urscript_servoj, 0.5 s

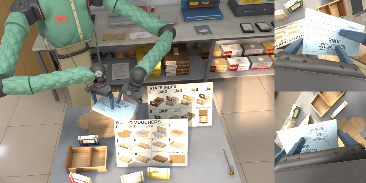R joints 77 30 -88 110 -120 92 136, 747 -19 332, 28 -11 -95, -81 -56 -18, 110. L joints 64 38 -67 97 -98 77 -7, 825 93 335, 4 -41 -91, -87 -47 17, 110. Torso joints 912. Base. Camera 1680 -215 1372, -64 28 -72, 45 89 -5
servoj([1.3358, 0.5279, -1.5304, 1.9126, -2.1024, 1.6138, 2.3676]) # right
rq_move(0) # right
servoj([1.1099, 0.6677, -1.1653, 1.6934, -1.7053, 1.3498, -0.1289]) # left
rq_move(0) # left
set_torso([0.912])
set_base([0.000, 0.000, 0.0000])

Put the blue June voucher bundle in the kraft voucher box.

servoj([1.3355, 0.5275, -1.5267, 1.9132, -2.1105, 1.6049, 2.3726]) # right
servoj([1.1072, 0.6647, -1.1632, 1.6933, -1.6906, 1.3510, -0.1396]) # left
set_base([-0.008, -0.016, 0.0069])
